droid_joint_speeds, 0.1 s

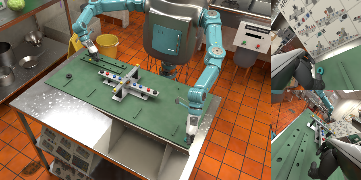R joints 73 70 -69 92 112 -65 -55, 480 -340 69, 0 0 -100, 36 93 0, 14, tips 17 26 107, 17 68 108, 7 43 74. L joints 86 28 -83 32 62 -50 36, 719 387 27, 0 0 -100, -92 -38 0, 22, tips 17 -21 106, 17 -72 107, 6 -44 75. Torso joints 308. Base. Camera 1410 473 978, -63 -34 -70, -49 87 1

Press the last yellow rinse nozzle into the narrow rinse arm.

[-0.18, 0.34, -0.08, -0.16, 0.33, 0.06, -0.62, 0.85, 0.000, 0.000, 0.000, 0.000, 0.000, 0.000, 0.000, 0.000, 0.000, 0.00, -0.02, 0.00, -0.04, 0.01, 0.01, -0.02, 0.77, 0.000, 0.000, 0.000, 0.000, 0.000, 0.000, 0.000, 0.000, 0.000, 0.000, 0.000, 0.000, 0.00]
